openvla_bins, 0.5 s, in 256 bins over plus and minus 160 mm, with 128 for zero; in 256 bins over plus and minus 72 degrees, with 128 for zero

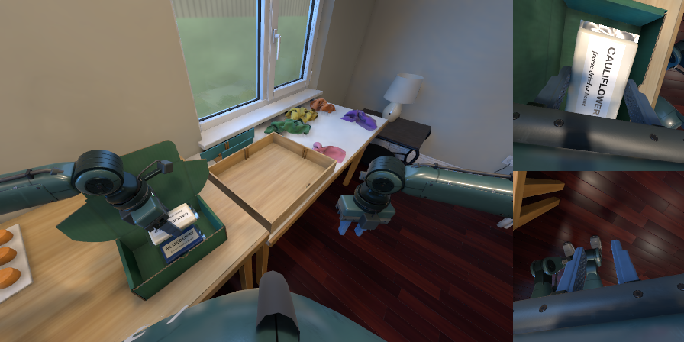R 262 165 501, 1 75 66, 100 4 -6, 34. L -222 130 464, 20 61 77, 65 50 -57, 69. Base. Camera 526, 0 -75 -66

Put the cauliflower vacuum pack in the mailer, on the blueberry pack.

128 128 128 128 128 128 79 128 151 147 127 129 127 146 128 128 128
